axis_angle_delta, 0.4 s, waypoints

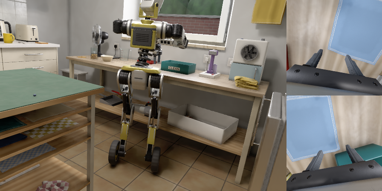R 525 -49 856, 15 -3 -99, 91 -38 15, 73. L 585 103 855, 12 -9 -99, -91 38 -15, 73. Base. Camera -1634 -275 1121, 95 15 -28, 18 -98 8

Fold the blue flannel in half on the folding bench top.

right position: -5.7 2.7 0.6; rotation: 0.20 0.98 0.01 9.0; gripper: 8.5
left position: -5.9 2.0 0.7; rotation: 0.61 0.80 0.01 8.7; gripper: 8.5
base: 0.0 0.0 0.0
